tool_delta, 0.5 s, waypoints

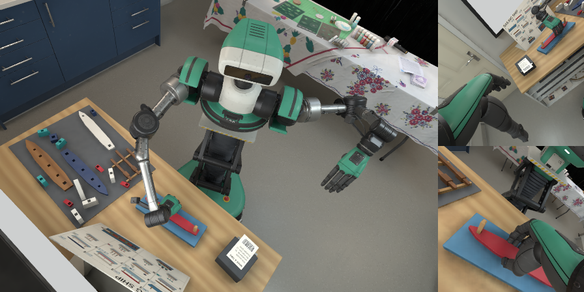R -35 1100 423, -9 100 3, 47 2 88, 30, tips 15 24 124, 20 68 126, 4 68 125, -13 67 122, -28 64 109. L 557 782 471, 0 100 0, 70 -1 72, 96, tips 15 12 123, 21 -106 124, 4 -106 125, -13 -107 122, -28 -104 102. Base. Camera 1146, 14 81 57, 98 -17 0

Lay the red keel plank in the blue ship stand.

R499500506500500500501t500499500i500501500m500501500r500501500l500501500 L500500500 B500500500
